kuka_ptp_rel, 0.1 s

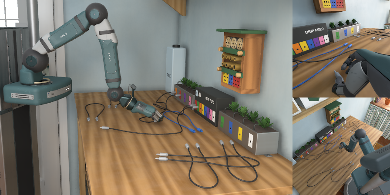R joints -15 48 125 -50 61, 582 179 15, 36 64 -68, 87 -49 0, 13, tips 17 28 107, 17 67 108, 6 43 74. Torso joints 649. Base. Camera 978 -1343 479, -28 93 -22, 96 29 2

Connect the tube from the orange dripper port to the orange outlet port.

PTP_REL {A1 -0.19, A2 1.47, A3 -0.60, A4 -1.70, A5 1.06}
GRIP(12.6)
